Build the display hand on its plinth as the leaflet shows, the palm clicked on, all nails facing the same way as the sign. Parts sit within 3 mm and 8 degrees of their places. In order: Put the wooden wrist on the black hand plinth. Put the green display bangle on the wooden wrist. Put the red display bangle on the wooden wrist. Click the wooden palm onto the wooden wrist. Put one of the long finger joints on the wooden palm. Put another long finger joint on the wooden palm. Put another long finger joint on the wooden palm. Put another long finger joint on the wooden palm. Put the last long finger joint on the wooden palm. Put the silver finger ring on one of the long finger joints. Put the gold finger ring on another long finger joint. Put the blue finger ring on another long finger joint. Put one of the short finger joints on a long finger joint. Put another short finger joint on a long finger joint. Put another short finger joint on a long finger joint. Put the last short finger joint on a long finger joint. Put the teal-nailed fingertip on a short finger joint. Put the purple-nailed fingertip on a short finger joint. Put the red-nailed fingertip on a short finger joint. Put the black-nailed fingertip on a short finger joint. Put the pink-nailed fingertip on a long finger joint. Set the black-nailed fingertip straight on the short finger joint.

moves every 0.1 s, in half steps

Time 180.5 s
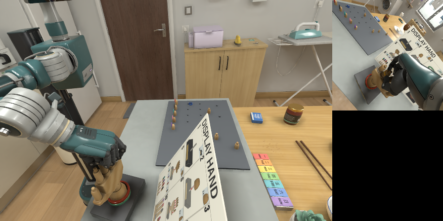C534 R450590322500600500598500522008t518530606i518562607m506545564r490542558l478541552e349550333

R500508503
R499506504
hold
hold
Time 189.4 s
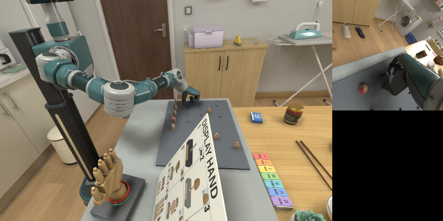C534 R520629448500600500590500544007t518531606i518562608m507544567r491540559l479540554e451567370

R476446461500504500500
R463448436500508500500e463468439
R455454421500512500500m500501499r500502499l500501499e451472431
R451462413500516500500e441476428
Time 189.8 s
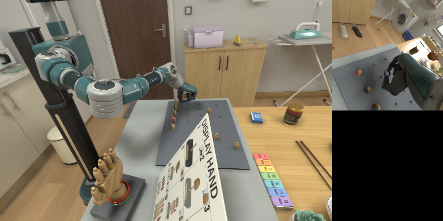C534 R513618435500600500592500538007t518531606i518562608m507544565r490541558l479540553e444561358

R450466411500516500500
R450464411499516502500
R450464411500516503500
R450464411502516501500
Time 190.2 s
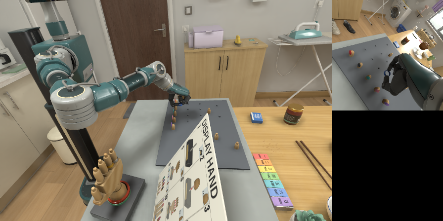C534 R502611416500600500596500527008t518531606i518562608m507545564r490542557l478541552e428557343

R450464411500516500500
R450464411499516502500
R450464411499516502500
R451464410499516502500
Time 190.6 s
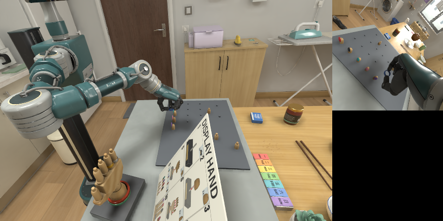C534 R492603396500600500599500515008t518531606i518562608m507545564r490542557l478541552e409553333

R451464410500516500500
R450464411500516500500
R450464411500516500500
R450464411499516502500
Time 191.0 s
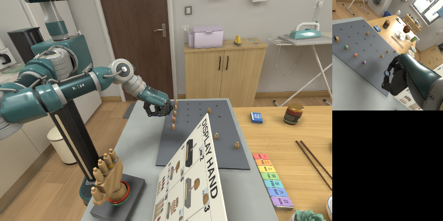C534 R481596376501600500600499502008t518531606i518562608m507545564r490542557l478541552e388550328

R450464411499516502500e412494495
R450464411502516501500e415500500
R450464411502516501500e418502506
R450464411499516502500e424500508
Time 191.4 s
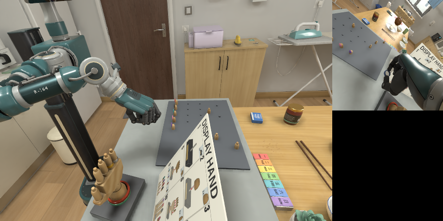C534 R470588356500600501600500490008t518531606i518562608m507545564r490542557l478541552e370549328

R450466411499518502500e431502512
R450464411500518500500e436504513
R450464411500516500500e443504514
R450464411499516502500e451504513
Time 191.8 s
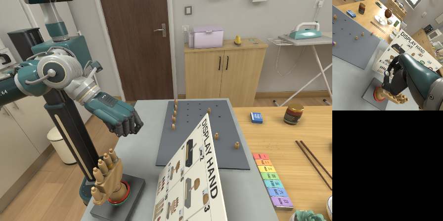C534 R460580337500600500597500478008t518531606i518562608m507545564r490542557l478541552e356550331

R450468411499516502500
R451478413500514500500
R453494414500510500500
R461514432499506502500
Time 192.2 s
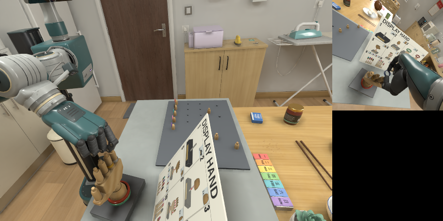C534 R449576317500600501595500468008t518531606i518562608m507545564r490542557l478541552e347550334

R478536465
R494538489
R500520500
Rt499502499i501495497
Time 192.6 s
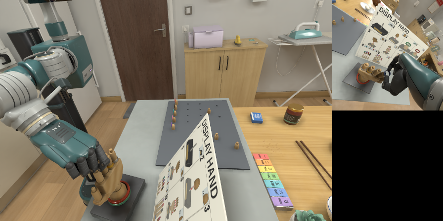C534 R446582312500600500594501467008t518531606i518562608m507545564r490542557l478541552e344550335

Re500512500
hold
R500498503
hold
hold
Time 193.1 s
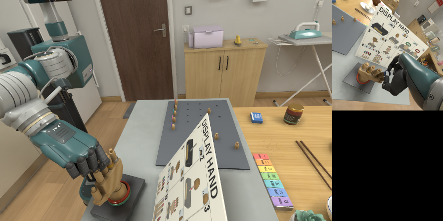C534 R446582312499600500594500467008t517531606i518562608m507545564r490542557l478541552e344551335

hold
R503500503
hold
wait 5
R500500503
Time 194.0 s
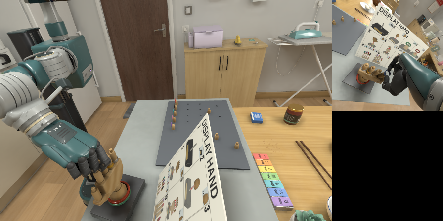C534 R446582312499600500594500467008t517531606i518562608m507545564r490542557l478541552e345551335

R499504504
R500508506498498499500
R500510503
R500510503
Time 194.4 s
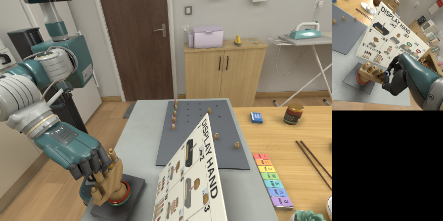C534 R446584312500600499595500468008t517531606i518562608m507545564r490542557l478541552e344551335

R500510503
R500508500
R501506498
R500506500
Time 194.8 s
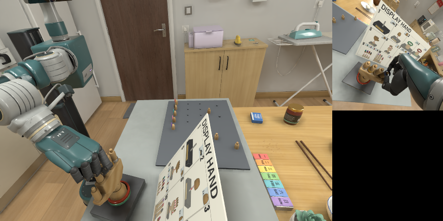C534 R446586312500600500595500468008t517531606i518562608m507545564r490542557l478541552e344551335

R500506503
R500506503
R500508503
R500510503
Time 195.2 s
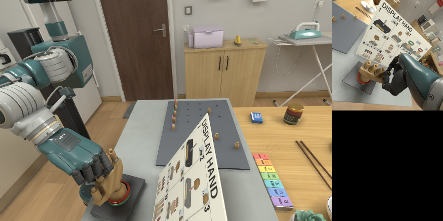C534 R446588312500600500595500468008t517531606i518562608m507545564r490542557l478541552e343551336

R500510503
R500510503
R500512503
R500512503
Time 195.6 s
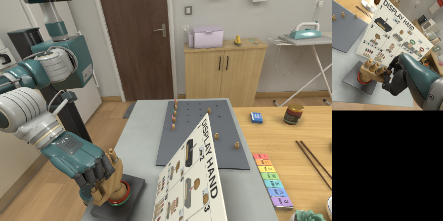C534 R447590312500600500595500468008t517531606i518562608m507545564r490542557l478541552e343551336

R500510503
R500506503e503508500
hold
R499500502
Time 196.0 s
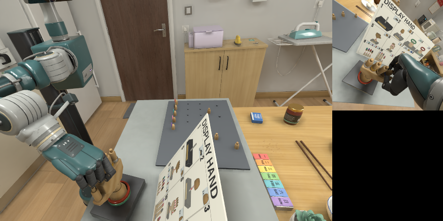C534 R446592312500600500595500468008t517531606i518562608m507545564r490542557l478541552e343552336

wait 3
Rt500501499i500496498
Ri500499500
Rt500499500i500501500
Rt500498500i500501500
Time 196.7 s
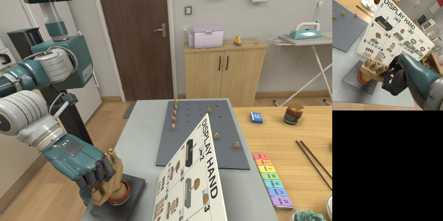C534 R446592312500600500595500468009t517530606i518564608m507545564r490542557l478541552e343552336

Rt500497500i500502499
Rt500497500
Rt499496500i499504500
Rt500498500m500499504r500500502l500499502
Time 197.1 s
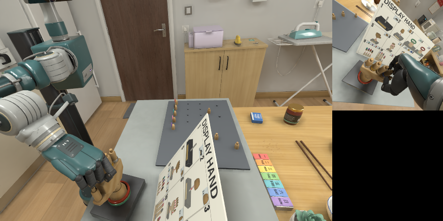C534 R446592312500600500595500468015t517526606i517566608m507545564r490542557l478541552e343552336

Rm500500506r500500504l500500503
Ri500501500m500500506l500499503
Rm500500505r500500504
Rm500499504r500500502l500500502
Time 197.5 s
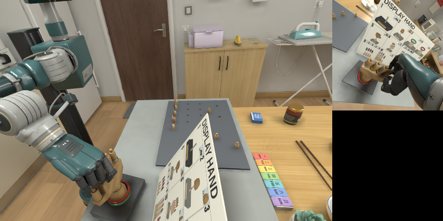C534 R446592312500600500595500468015t517526606i517568608m507544572r490542562l478540556e343552336

Rr500500502l500500502
Rr500500502
Rl500500502
R500496503r500499501l501500501
